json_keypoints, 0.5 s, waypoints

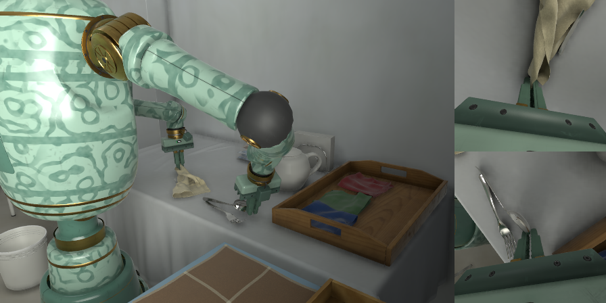R 357 -294 27, 15 35 -92, 91 -41 -1, 6. L 462 146 17, -2 -5 -100, -92 40 -1, 4. Base. Camera -332 -884 495, 68 66 -31, 69 -72 -5
{"right": {"points": [339.4, -336.4, 137.7, 345.5, -289.2, 26.8, 368.9, -299.6, 26.6]}, "left": {"points": [464.2, 152.6, 136.5, 451.5, 150.9, 16.6, 473.2, 141.4, 16.8]}, "base": [0.0, 0.0, 0.000]}

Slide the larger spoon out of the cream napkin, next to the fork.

{"right": {"points": [345.8, -335.5, 137.2, 347.7, -286.9, 26.7, 370.9, -297.9, 25.2]}, "left": {"points": [464.5, 152.9, 136.1, 451.7, 151.3, 16.2, 474.0, 141.5, 16.4]}, "base": [0.0, -0.6, 0.000]}
